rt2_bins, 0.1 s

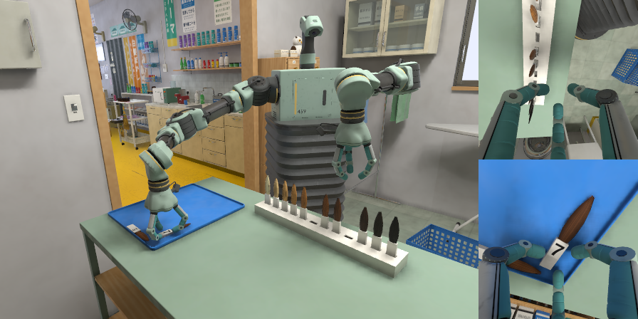R 480 -580 14, 0 0 -100, 81 59 0, 44, tips 0 -30 133, 25 15 132, -26 15 133. L 550 -34 200, -5 10 -99, -97 25 8, 34, tips 0 26 147, 21 -13 146, -21 -12 146. Base. Camera 1293 -414 487, -95 8 -29, 10 99 -3

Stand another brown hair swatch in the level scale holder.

0 128 128 127 127 128 126 176 128 128 128 128 128 128 128 128 128 128 128 128 128 128 128 194 128 128 128 128 128 128 128 128 128 128 128 128
